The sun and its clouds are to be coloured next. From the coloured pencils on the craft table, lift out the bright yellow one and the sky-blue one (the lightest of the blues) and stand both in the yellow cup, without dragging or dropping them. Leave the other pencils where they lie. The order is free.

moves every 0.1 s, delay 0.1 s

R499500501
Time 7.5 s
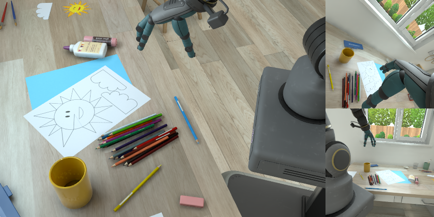C549 R503608383500600500403500526081t513490603i518589604m503590605e606552393

Rm500499500
Ri498500500m500484499
Ri496500500m500463488
Ri496500500m501453468
Ri497500500m502464463
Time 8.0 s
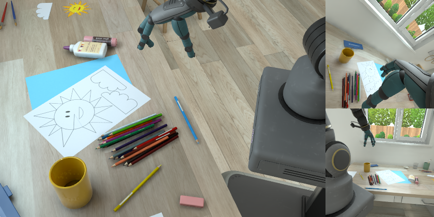C549 R503608383500600500403500526069t513490603i515589604m504553593e606552393

Rm501483472
hold
Rm500498494
Rm500500496
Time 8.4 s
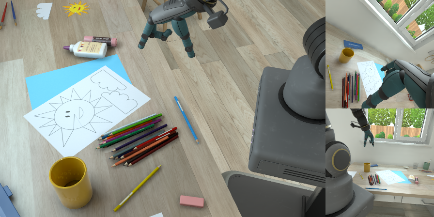C549 R503608383500600500403500526060t513489603i513589604m505536565e606552393

R499501500500498500500t500506501i500495501
R499504498500495500500t500509500i499490498
R498508495500490500500t500512495i500488494
R497511493500486500500t500513488i500487486
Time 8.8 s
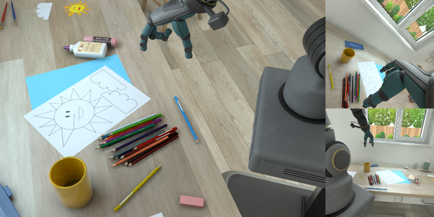C549 R503609382500600500402500521046t513499603i513578603m505537563e606552394

R495515492500482500500t500511488i500489489
R495518492499479500500t500511491i500490493
R495520491499477500500t501511495i501490498
R495521491500476500500t501509498i502489500
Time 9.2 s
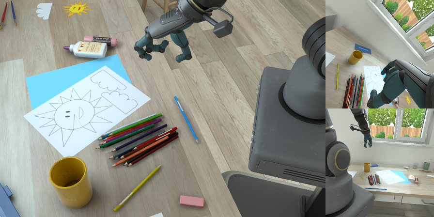C549 R502615379500600500400500498025t513513591i513564592m505537562e603551397

R495521492500476500500t501510499i501492500
R495521492500476500500t501508500
R495521492500476500500i500496500
R496522492500476500500t500498499i501494498m500500499
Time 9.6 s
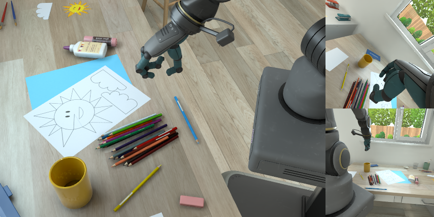C549 R500622376500600500405500470011t514523591i514556592m505537562e597550399

R496522493500476501500t499496500i500498500m501500500
R496521493500476501500t500501500
R496521493500476500500m500500501
R496522493500476500500i500499500
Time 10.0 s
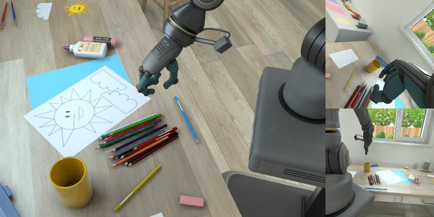C549 R499630373500600500417500445010t514523591i515554592m506536562e590550399

R496522493499476500500t500506497i501493496m500500499
R496521493499476501500t500501500i500501500m500501500
R496521493499475501500i500502501m500501500
R496521494500475501500m500500501
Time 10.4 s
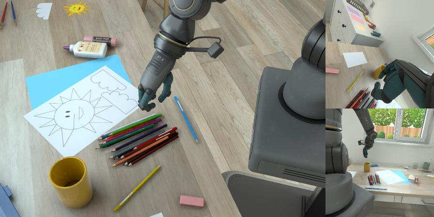C549 R498637370500600499435500424007t514526590i515553591m505537562e580550393

R496522494500476501500
R497522494499476500500
R497523494499476500500
R497523495499476500500
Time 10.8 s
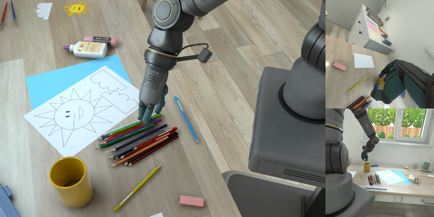C549 R497645368500600499459499409008t514525590i515554592m505537563e568554385

R497523495500476500500
R498522495500476500500
R498522494500476500500
R498522495499476500500e472520488
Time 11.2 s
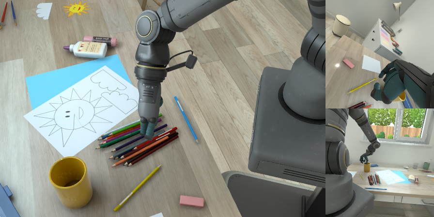C549 R496653366500600499487499401008t514525590i515554592m505537563e558559380

R498523495499476500500
R498523495499476500500
R498523495500477500500
R499522496500477500500
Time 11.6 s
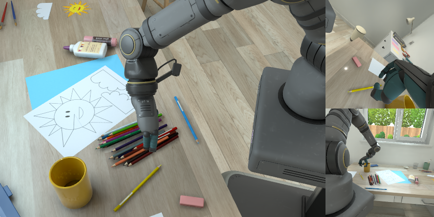C549 R495660364501600499515499401008t514525590i515554592m505537563e549567377

R499522496500477500500
R499522497500476500500
R498523497499476500500
R499523497499476500500
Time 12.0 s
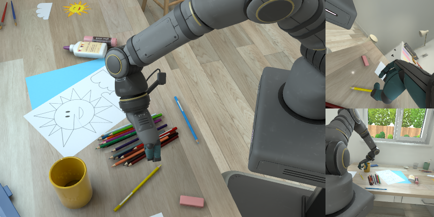C549 R495668362501600499542498409008t514525590i515554592m505537563e542574375

R499523497499477500500e484525492
R499522497500477500500
R500522497500478500500
R500521498500480500500
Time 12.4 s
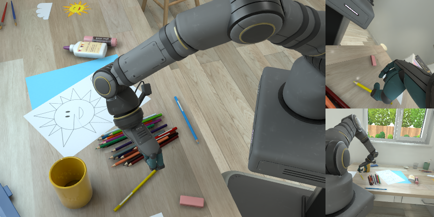C549 R495676361502600499565498424008t514525590i515554592m505537563e537583373

R500521499500484501500
R500520500500489501500
R500517500
R500510501500497500500
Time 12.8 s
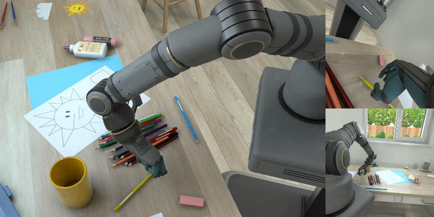C549 R495683361501600499576498435008t514525590i515554592m505537563e534589372

hold
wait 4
R500499501
R500498501
hold
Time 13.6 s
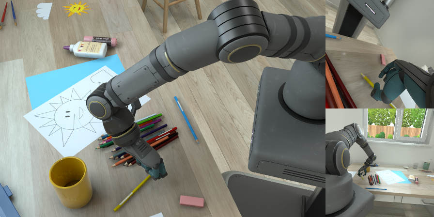C549 R495684361502600499576498436008t514525590i515554592m505537563e533590372

hold
hold
R500507502
R500513503
R500517503499501500500
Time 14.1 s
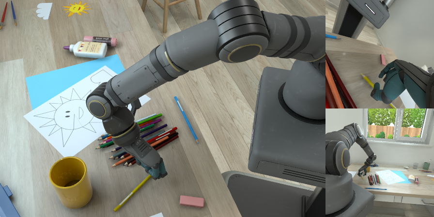C549 R495685361502600499576498436008t514525590i515554592m505537563e533591372

R500515501
R500512501
R500508501
R500504501
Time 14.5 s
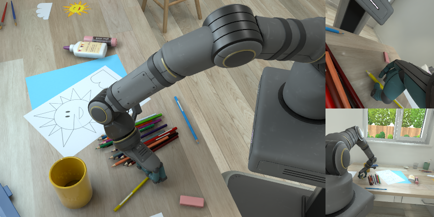C549 R495690361502600498576498435008t514525590i515554592m505537563e531594372

hold
hold
Rt500505500i500495500
R500501501
hold
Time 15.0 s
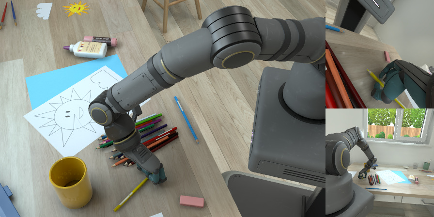C549 R495691361502600498576498435003t514528590i515551591m505537563e531594373

Ri500495500
R499500501
Rt500502500i500496500
Rt500498500i500500501
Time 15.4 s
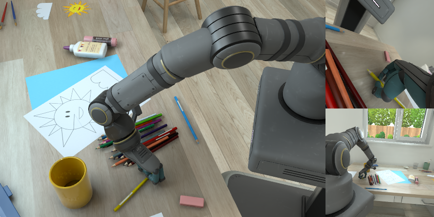C549 R494691361502600498576498435000t514529590i515547592m505536563e531594373

Rt500501499i500498499m500500499
Rt501502498i501497498m500500497
Rt501504498i501496498
Rm500500497
R501500501t500503500m500500497
hold
Rt500503499i500497499m500500497
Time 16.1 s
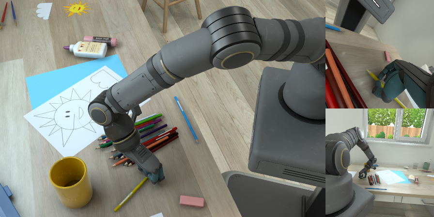C549 R494691361502600498576498435000t515530590i516546591m505537558e531594373

R500500501
R500496501
R500490501m500500498
R500481500501501500500
R500474500502504499500
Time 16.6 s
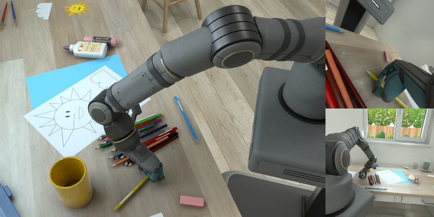C549 R494689361502600498576498435000t515530590i516546591m506537555e532592373

R500472500503508497500t501504499i501496498m500501498
R499472501504513495500
R499473501505517493500
R498473500506519492500
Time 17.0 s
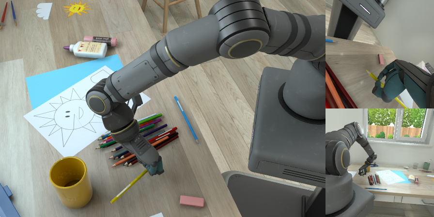C549 R494680361505600502569498427000t515530590i516546591m506538553e534586373

R497472500506521492500
R497472500506521491500e506490499
R497472500505521491500
R497472500504521491500
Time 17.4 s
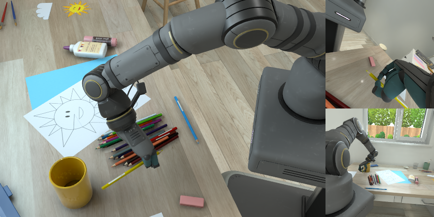C549 R494671361516599507549498413000t515531590i516546591m506538553e536583373

R497472499503521490500
R496473500503521490500
R496473499503521489500
R495473499502521490500
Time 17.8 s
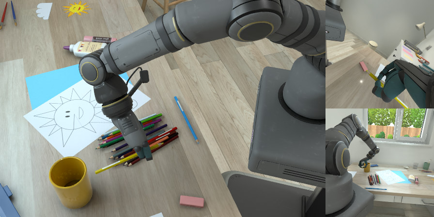C549 R493661361528596506526498403000t515531590i516546591m506538553e538579375

R495472499501521490500
R494473500501521490500
R493473499500521489500
R493473499499521489500e503495503
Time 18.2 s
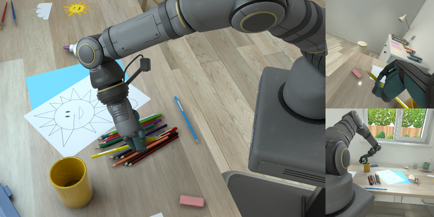C549 R492652360540591499501499400000t515531590i516546591m506538553e539576377

R492473498498521489500
R492473497498521490500
R490474497497522490500
R490475497497522490500
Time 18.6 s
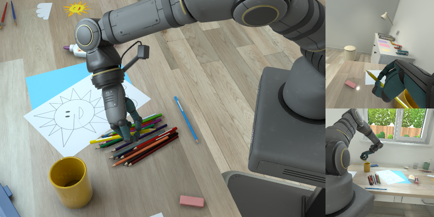C549 R489643359550586487476499403000t515531590i516546591m506538553e541574378

R488476497496521490500
R488476496495521490500
R486477496494521491500
R485478495494521491500
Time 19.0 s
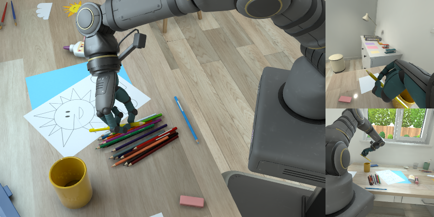C549 R485634356554578470452499412000t515531590i516546591m506538553e542572380

R484480494494521492500
R482481493493521492500
R481484492493521492500
R479487492492522493500
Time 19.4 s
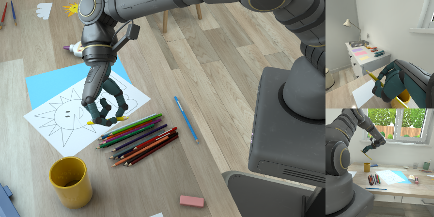C549 R479627353552570451432499427000t515531590i516546591m506538553e543570382

R477490492492522493500e502498497
R476492491491522494500
R476495491491521494500
R476499490491521495500
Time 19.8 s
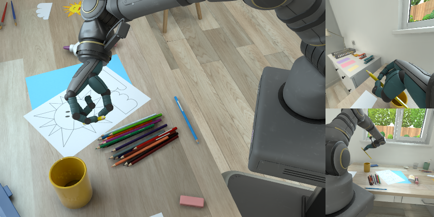C549 R471624349543561433416500446000t515531590i516546591m506538553e544570381

R477502490491521496500
R477505490490522497500
R477507490490522497500
R477509490490522498500
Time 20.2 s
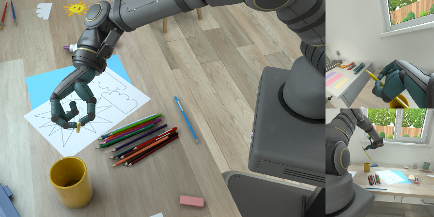C549 R463624345527550418405499469000t515531590i516546591m506538553e544570380

R478511491490521498500
R480512492490520499500
R483512493491518499500
R486511494492516500500
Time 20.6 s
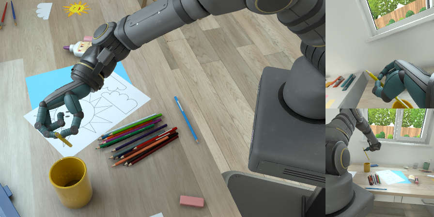C549 R455627341507540408400500492000t515531590i516546591m506538553e544571379

R489509495494513500500
R492507497495510500500e499504492
R495504498497506500500
hold
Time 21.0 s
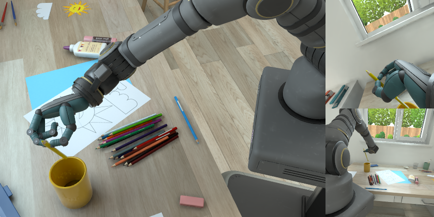C549 R451630339494533406400500507000t515531590i516546591m506538553e543572376

hold
hold
hold
R502508499
R503518498
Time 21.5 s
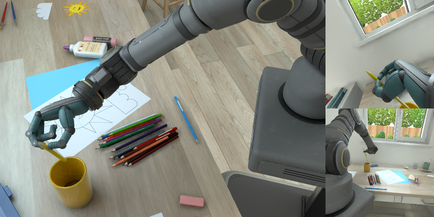C549 R450631339492532406400500509000t515531590i516546591m506538553e543572376

R503531500499500500500
R502539504
R501546507498500500500
R500548508
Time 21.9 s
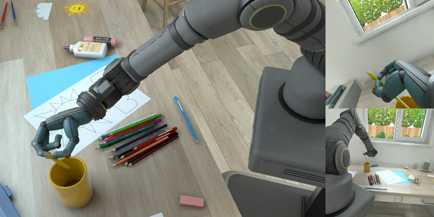C549 R451641339492532405400500508000t515531590i516546591m506538553e538578375

R500544508
R501537506
R501527505
R500519503
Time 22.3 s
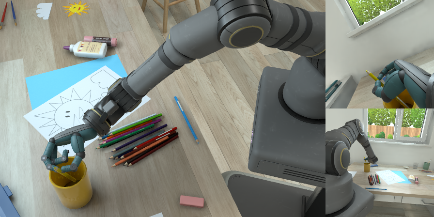C549 R451656341492531405400500508000t515531590i516546591m506538553e533587376

R500510502
R500505502
hold
hold
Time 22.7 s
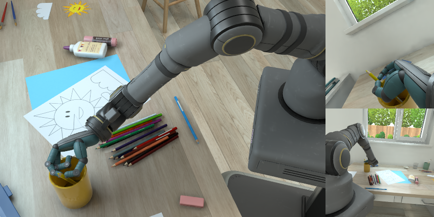C549 R451660342492531405400500509000t515531590i516546591m506538553e532589376

hold
Rt500503499
R501500501t500501500i500499500
R501500502t500499500i500501500
R501500503t500498500i500502500
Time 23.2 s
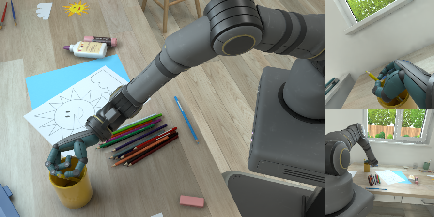C549 R451660342492531405400500509000t515530590i516546592m506538553e532589376

R501498507t500498500i500502500
R504496512t500496500i499505500m500500501
R509495520502499500500t500495500i499507500m500499505e503493502
R516495527505497500500t500496500m500500505
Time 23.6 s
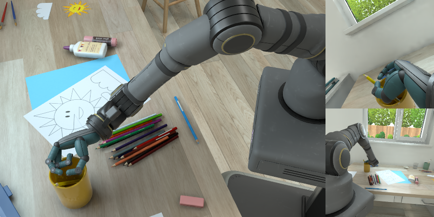C549 R452659344492531405400500509003t515527590i516549592m506538553e532588377

R526497535510495500500t500498500m500500505
R534499539514493500500m500500505
R542502542517491500500
R546505542518490500500
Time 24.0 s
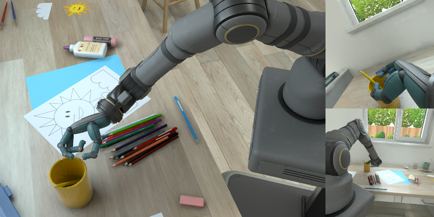C549 R460659356497542409400499503008t515525590i515554592m506537560e535582379

R550507541519490500500m500500501
R551509540519490501500m500500501e512482501
R552510538520490501500e512485500
R552512537520490502500e511487500
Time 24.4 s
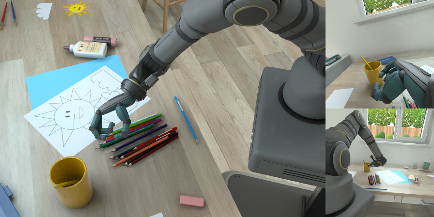C549 R477662370505561421400498492008t515525590i515554592m506537562e539575380

R553514536519490502500e510488501
R553516535519490503500e508491501
R553518534519489503500
R553520533519489504500
